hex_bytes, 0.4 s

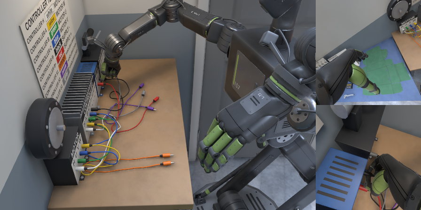R -268 730 1089, -39 86 -34, 5 39 92, 1, tips 16 35 106, 19 56 108, 7 46 63, -10 43 56, -22 42 50. L 129 402 365, 0 100 0, 97 0 26, 96, tips 15 12 123, 21 -106 124, 4 -106 125, -13 -107 122, -28 -104 102. Base. Camera 1634, -1 63 78, 100 2 0

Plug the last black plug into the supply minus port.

7EC7F07347F980280EF567D26D689F7CC90F8A88008008008008008008008008008037F38038008008000008008008008008008008008008008008008008008008007FE8017FE
